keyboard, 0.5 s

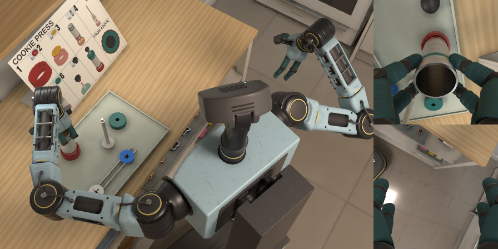R 333 1326 999, -28 91 30, 10 -29 95, 112, tips 19 -66 131, 19 66 131, -19 66 131, -19 -66 131. L -375 1447 772, 0 100 0, -64 0 77, 30, tips 20 23 129, 19 -24 130, -19 -23 130, -19 23 130. Base. Camera 1584, 1 87 49, 100 -1 0

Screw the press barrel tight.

L> a1 r5 e8 x15 index 1 1 -1 middle 1 0 1 ring 1 0 0
